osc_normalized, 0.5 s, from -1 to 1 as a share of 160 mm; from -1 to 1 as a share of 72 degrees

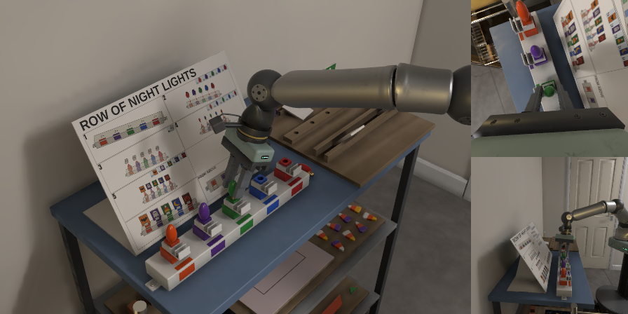R 762 194 967, 22 26 -94, 77 -64 0, 30. Base. Camera 493 1015 1703, 24 -76 -61, -95 -30 0

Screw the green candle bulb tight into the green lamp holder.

[0.001, -0.003, 0.001, -0.002, 0.005, 0.469, 0.70, 0.000, 0.000, 0.000]
